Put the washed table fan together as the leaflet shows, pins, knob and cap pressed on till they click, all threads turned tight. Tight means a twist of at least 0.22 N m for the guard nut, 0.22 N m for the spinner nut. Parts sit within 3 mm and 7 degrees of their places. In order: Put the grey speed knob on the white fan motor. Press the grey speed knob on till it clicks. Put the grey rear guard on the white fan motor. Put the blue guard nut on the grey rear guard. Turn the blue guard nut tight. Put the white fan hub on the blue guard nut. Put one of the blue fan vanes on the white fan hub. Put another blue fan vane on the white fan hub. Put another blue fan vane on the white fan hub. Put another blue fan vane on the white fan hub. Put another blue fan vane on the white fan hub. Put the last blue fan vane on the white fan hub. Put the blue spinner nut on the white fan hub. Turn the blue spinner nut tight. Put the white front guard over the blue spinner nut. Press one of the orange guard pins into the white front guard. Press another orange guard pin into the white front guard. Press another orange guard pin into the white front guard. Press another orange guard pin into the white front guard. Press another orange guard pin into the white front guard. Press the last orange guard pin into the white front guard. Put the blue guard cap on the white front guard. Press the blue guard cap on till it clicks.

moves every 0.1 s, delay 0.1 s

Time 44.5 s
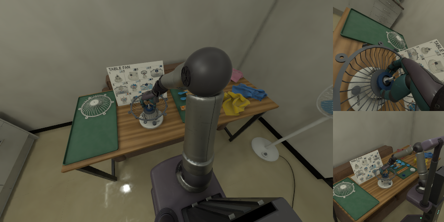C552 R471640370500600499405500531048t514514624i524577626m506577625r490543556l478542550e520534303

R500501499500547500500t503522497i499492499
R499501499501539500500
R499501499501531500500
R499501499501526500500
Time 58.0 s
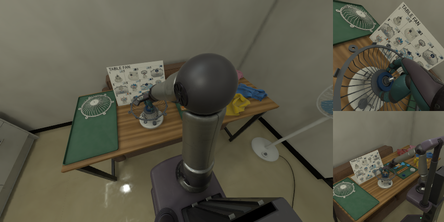C552 R471640369500600500443501582062t515508624i523585626m506586625r490540566l479539559e516530288

R501499500500463500500
R501498500501458501500
R501498500500450501500
R501499499500441501500
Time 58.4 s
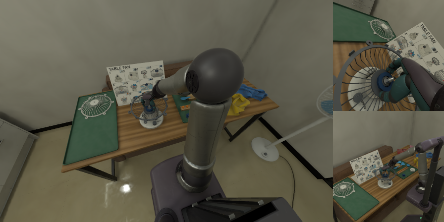C552 R471640369501600500413501550062t515508624i523585626m506586625r490540566l479539559e522531296

R502500500500435501500
R503500500500432501500
R503500499499432500500
R503500499499432499500
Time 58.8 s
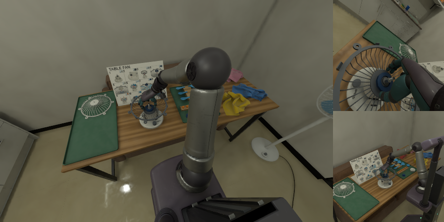C552 R470640369499600501403500474062t515508624i523585626m506586625r490540566l479539559e525537311

R502501499500432499500
R502501500500433499500
R502501500500441499500
R502500500500452499500
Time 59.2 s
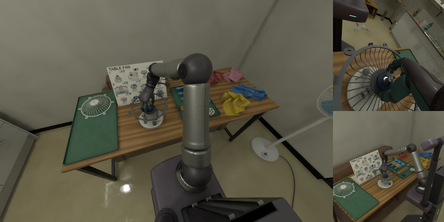C552 R471640369499600500453500412062t515508624i523585626m506586625r490540566l479539559e522548326

R501500499500470499500
hold
R501500499500496499500
hold
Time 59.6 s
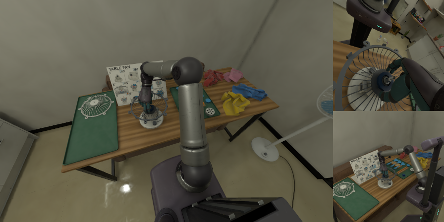C552 R471640369500600500486500401062t515508624i523585626m506586625r490540566l479539559e518553331

hold
hold
hold
R500500499
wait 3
Rt500506500i500496500m500495500
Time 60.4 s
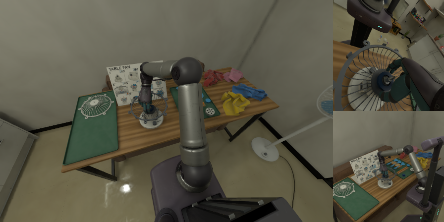C552 R471640369500600500486500401062t515508624i523585626m506586625r490540566l479539559e517553332

R501500499
Ri500495500m500495500
R501500499500502500500t500504500i500495500m500495500
R501500499500511500500t500499500i500495500m500495500
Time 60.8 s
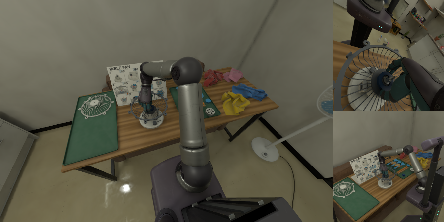C552 R471641369500600500486500401053t515513624i523581626m506581625r490540566l479539559e517553332

R501500499500524500500i500501500m500498500
R501500499500541500500t501508500i500497500m500497499r500500499
R501500499500555500500t501517498i500494499m500494498r500500497l500500497
R501499499500564500500t502522497i499490499m500491498l501500497e518472466
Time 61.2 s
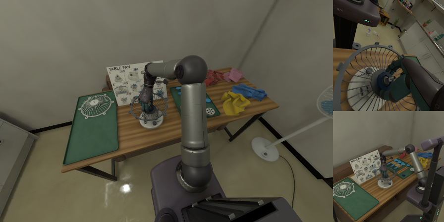C552 R471641369501600500454500411050t515513624i524579626m506578625r490540565l479539559e520550329

R501499498500567501500r500500497
R501499498500567501500t503522496i499490498m499490498r500500497l501501498
R500499498500567501500t504522496l500500498
R500499498500568500500r500500497l500500498
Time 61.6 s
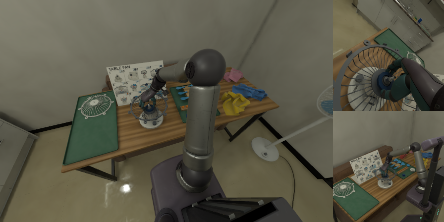C552 R471641369500600499404500471048t513514624i524578625m506577625r491540562l479540556e525541317

R500499498501567500500i499491499m500491498r500500497l500500498
R500499498501561500500
R500499498501555500500t505522496r499501497l500501498
R500499498500548500500
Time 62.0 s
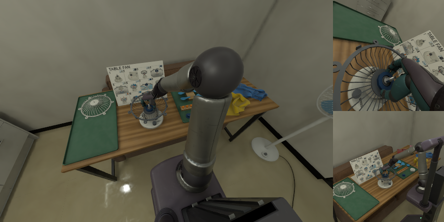C552 R471641369500600499412501547048t513515624i523578625m506577625r491540559l479540553e524533300

R499499498500538500500
R499499498501530500500i499489499r500501499l500501499
R499499498501525500500
R498500498501523500500
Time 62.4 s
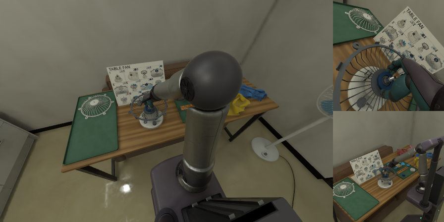C552 R471641369500600499442501581048t514515624i523578625m506577625r490541557l478541552e519530291

R498500498500523500500r500502499
R498500499500523500500e467503481
R499500499500524500500
R499500499500526499500e463508479
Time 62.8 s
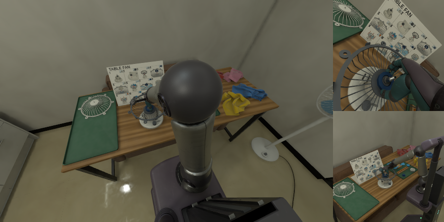C552 R471641369499600499467500594048t514515624i523578626m506577625r490543556l478542551e509531284

R499499499500527499500
R499499499500527499500
R499500499500533499500
R499500500500545499500
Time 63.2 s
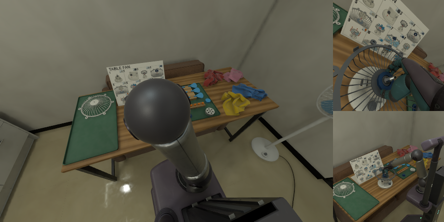C552 R471641369499600499504501600048t514515624i523578626m506577625r490543556l478542551e492535275

R499499500501558499500
R499499500501565499500
R499499500501567499500e436553503
R499499501500567499500
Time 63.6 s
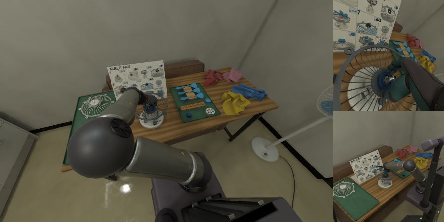C552 R472641370499600500570500571048t514515624i523578626m506577625r490543556l478542551e468551269

R499499501500567500500
R499499501500568500500t506522496
R500499500499563500500
R500499501499553500500
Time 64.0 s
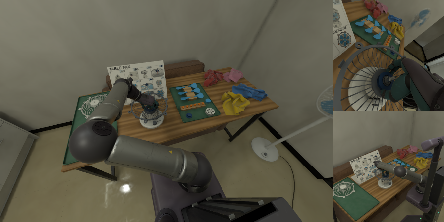C552 R472641369500600501600500508048t513515624i523578626m506578625r490543556l478542551e458563278

R500499501499538500500
R500499501499521500500
hold
hold
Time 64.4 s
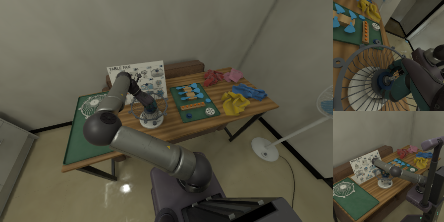C552 R471641369500600500594500466048t514515624i523579626m506578625r490543556l478542551e455571290

hold
R501499500500500500500
hold
hold
R501499500
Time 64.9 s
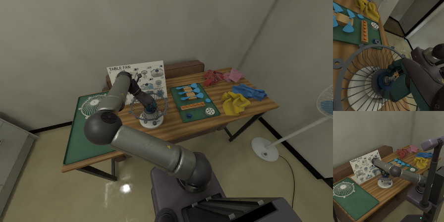C552 R471641369500600500594500465048t514515624i523579626m506578625r490543556l478542551e455571291

Rt506519497i499490498m500491498
Rt503509499i499495499m500496499
R501498501t500499500i500501500m500501500
Rt499497500i500502500m500503500
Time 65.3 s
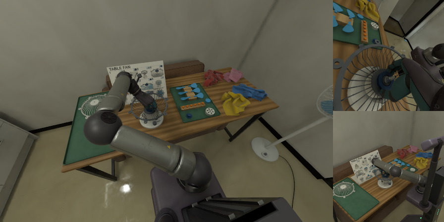C552 R471641369500600500594500465049t515515624i523579625m506578625r490543556l478542551e455571291

Rt500496500i500504500m500504500
Rt500493500i500506500m500507500r500499502l500499501
Rt501495500m501506500r500498506l500500503
Ri501502500m501503500r500498504l500499504
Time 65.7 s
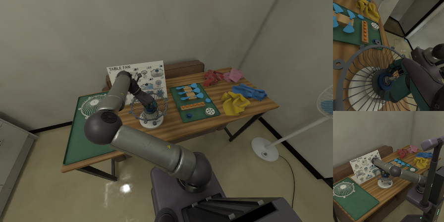C552 R471641369500600500594500465060t514509624i523585626m505584626r490543557l478541552e455571291

Rr500497504l501497504
R501499499500494500500m500499500r500498504l501498504
R501498500500486500500l501499504
R501498500500469501500t500501500
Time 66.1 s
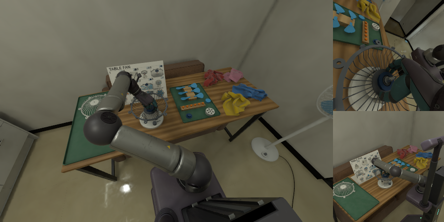C552 R471641369500600500595500469063t515508624i524586626m506586626r490539563l479539557e455571290

R501498500500452501500r500500502
R501499499500439500500l500500501
R501499498501433500500r500501501
R501499499501432500500r500501501
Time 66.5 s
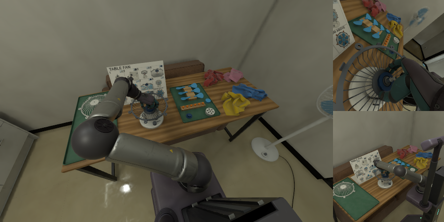C552 R471641370499600500597501525062t515508624i524586626m506586626r490539565l479539559e458563279

R501499499501432500500
R501500499501432500500
R500501498500432500500
R500500498501440500500
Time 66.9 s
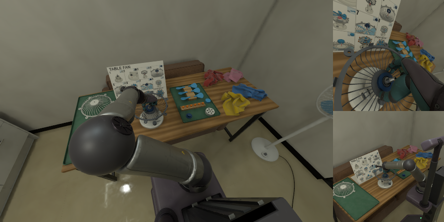C552 R471641370500600499547501588062t515508624i524586626m506586626r490540566l479539560e474546269

R500499499501453500500
R500499499501463501500
R501499499500469501500e546484523
R502498500500471501500
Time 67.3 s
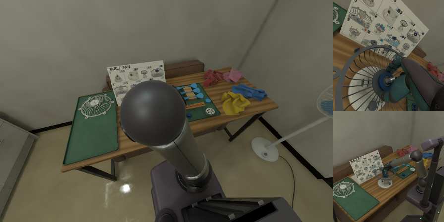C552 R471641369500600499491501600062t515508624i524586626m506586626r490540566l479539560e495534276

R502498500501473501500
R501498500501475500500e536494520
R501498499501477500500
R501498499500478500500e527498517
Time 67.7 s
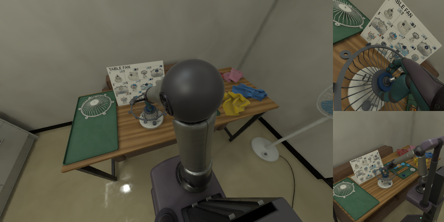C552 R471641369500600500460501592062t515508624i524586626m506586626r490540566l479539560e510530284

R502498499500478501500
R501499499500476501500e521501516
R501500499500471500500
R500499500500465500500
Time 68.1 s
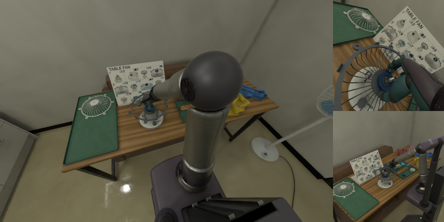C552 R471641369500600500437501577062t515508624i524586626m506586626r490540566l479539560e519530290

R501498500500461501500
R501498500500453501500
R501499499500444501500
R501500499500436501500
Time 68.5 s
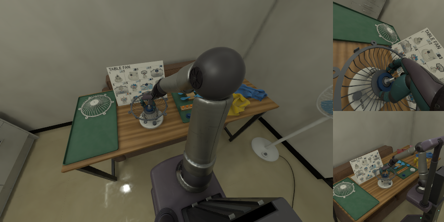C552 R470640369501600500407501537062t515508624i524586626m506586626r490540566l479539560e524532299

R502500499500433501500
R503500500500432500500
R503500499500431500500
R503500499500431500500
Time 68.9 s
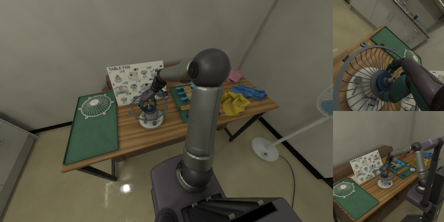C552 R470640369500600500409500459062t515508624i524586626m506586626r490540566l479539560e527540315

R502501500500432499500
R501501500500440499500
R501501500500450499500
R501500499500467499500e482513512
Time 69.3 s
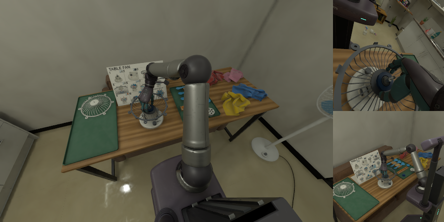C552 R471641369499600500465500406062t515508624i524586626m506586626r490540566l479539560e523550329

R501500499500483499500
hold
hold
hold
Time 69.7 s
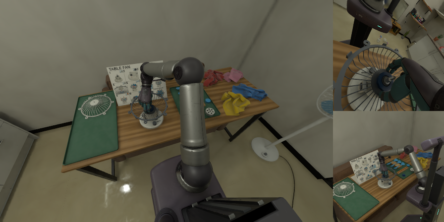C552 R471641369500600500486500401062t515508624i524586626m506586626r490540566l479539560e519553332

R501500500t500506500i500495500m500495500
R501501500
Rm500495500
R501500499500501500500t500504500i500495500m500495500
R501500499500510500500t500499500i500495500m500495500
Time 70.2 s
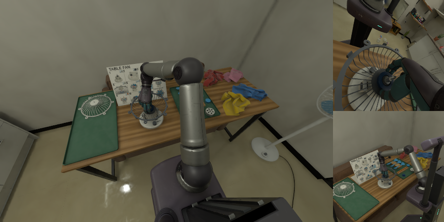C552 R471641369500600500486500401053t515513624i524581626m506581626r490540566l479539560e519554332

R501500499500523500500i500499500m500499500
R501500499501540500500t501513498i499495499m500494498r500500499l500500499
R501499499501553500500t502528495i498489498m500488497r500500497l501500497
R501499499500561500500t503537490i498483497m500483495
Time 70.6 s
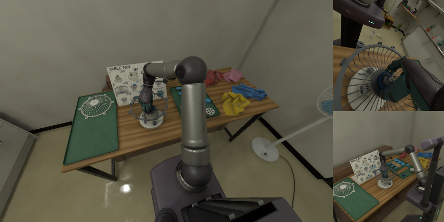C552 R471641369500600500463500407051t515513624i524579626m506579626r490540566l479539560e521551330

R501499499500564501500r500500497
R500499499500564501500t503537490i498482497m499482495r500500497l501500497
R500499499501563501500
R500499499501561500500r500500497
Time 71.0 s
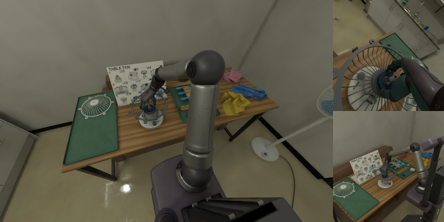C552 R471641369500600500409500458047t515515624i524578625m506578625r490540562l479539556e527542318

R500499499501557500500r500500497l500500498
R500499499501552500500
R500499499501548501500
R500499499501546500500r499501498l500501499
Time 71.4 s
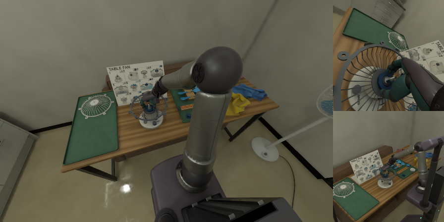C552 R471641369501600500404501527047t515515624i524577625m506577625r491540559l479539553e527534303

R500499499500544500500
R500499499501537500500
R500499499501530500500t504537489r500501499l500501499
R500499499501524500500
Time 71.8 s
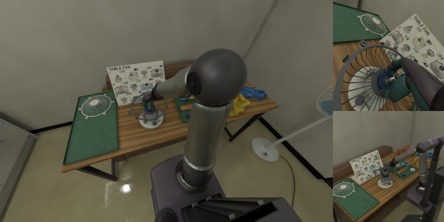C552 R471641369501600500431501573047t514515624i524577625m505578625r490541557l479540552e521531293

R500499500500523500500
R500499500500522500500t505537489r500502499l500501499e471501482
R500500500500522499500
R500499500501521499500e468504481
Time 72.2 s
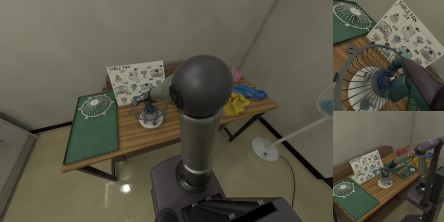C552 R471641369500600500455500590047t514515624i524577626m505578625r490542556l478541551e513530286

R500499500501522499500
R500500500500528499500e457511476
R500500500500535499500
R500499500500540499500
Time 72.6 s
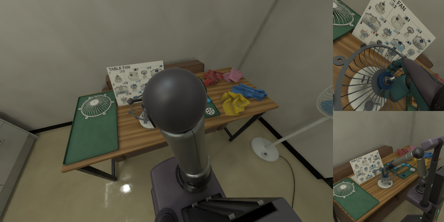C552 R471642369500600499488501599047t515515624i524577626m505578625r490543556l478542551e496534277

R500499500501543499500
R500498500501544499500
R500498500501545498500
R501498500500545498500
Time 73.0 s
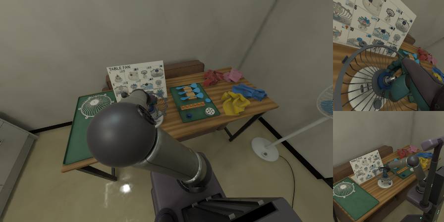C552 R471641369499600500532500595047t515516624i524578626m505578625r490543556l478542551e481541270

R501498501500545499500
R501498501500540499500
R501498500500534499500
R501498500500522499500
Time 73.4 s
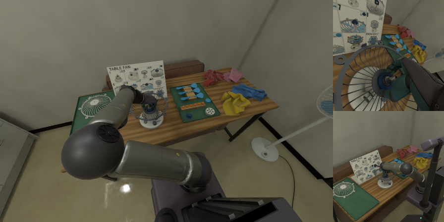C552 R471641370500600500576500565047t515516624i524578626m505578626r490543556l478542551e465554269

hold
hold
hold
R501500500499503499500
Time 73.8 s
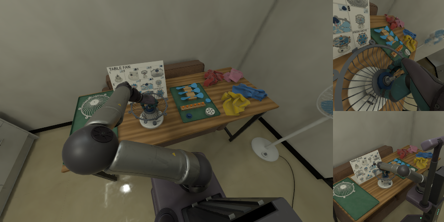C552 R471641369500600501587500549047t515516624i524578626m505578626r490543556l478542551e461558271

R501501500499507500500
R501501500500511500500
R501501500500512500500
R501501500500513499500
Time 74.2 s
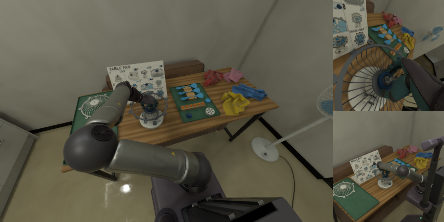C552 R471642370500600500590500543047t515516624i524578626m505578626r490543556l478542551e460559273

R501501500499513499500
R501501500499514499500
R501501500499514500500
R501501500500514500500
